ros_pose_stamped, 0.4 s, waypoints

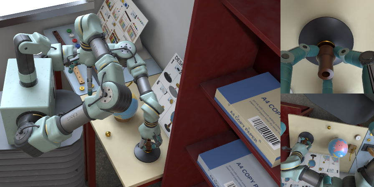R 251 6 427, 0 0 -100, 0 100 0, 142, tips 0 -82 147, 71 41 147, -71 41 147. L 498 -41 52, -1 0 -100, -71 -70 0, 27, tips 0 20 146, 20 -12 145, -18 -10 146. Base. Camera 242 -1192 1533, 12 70 -70, 99 -11 7
right_pose: {position: {x: 0.2509, y: 0.0058, z: 0.4267}, orientation: {x: -0.002, y: -1.000, z: 0.000, w: 0.001}}
right_gripper: {position: 0.1421}
right_thumb: {thumb_x: 0.0000, thumb_y: -0.0818, thumb_z: 0.1467}
right_index: {index_x: 0.0707, index_y: 0.0408, index_z: 0.1467}
right_middle: {middle_x: -0.0707, middle_y: 0.0408, middle_z: 0.1467}
left_pose: {position: {x: 0.4984, y: -0.0414, z: 0.0516}, orientation: {x: 0.922, y: -0.387, z: -0.004, w: 0.000}}
left_gripper: {position: 0.0268}
left_thumb: {thumb_x: 0.0000, thumb_y: 0.0197, thumb_z: 0.1459}
left_index: {index_x: 0.0203, index_y: -0.0122, index_z: 0.1452}
left_middle: {middle_x: -0.0183, middle_y: -0.0097, middle_z: 0.1457}
base: {forward: 0.0000, left: 0.0000, turn_left: 0.000}

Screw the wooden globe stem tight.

right_pose: {position: {x: 0.2513, y: 0.0056, z: 0.4267}, orientation: {x: -0.002, y: -1.000, z: 0.000, w: 0.001}}
left_pose: {position: {x: 0.5008, y: -0.0397, z: 0.0512}, orientation: {x: 0.629, y: -0.778, z: -0.004, w: -0.001}}
left_gripper: {position: 0.0119}
left_thumb: {thumb_x: -0.0010, thumb_y: 0.0018, thumb_z: 0.1369}
left_index: {index_x: -0.0005, index_y: 0.0010, index_z: 0.1333}
left_middle: {middle_x: 0.0048, middle_y: 0.0003, middle_z: 0.1327}
base: {forward: 0.0001, left: 0.0001, turn_left: 0.000}
